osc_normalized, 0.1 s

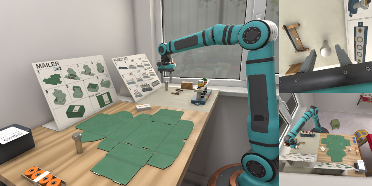R 626 -275 69, 0 0 -100, 100 -5 0, 52. Camera 228 881 331, 46 -85 -27, -89 -46 -7

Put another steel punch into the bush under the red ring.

[0.000, 0.000, 0.000, 0.000, 0.000, 0.000, 0.70]
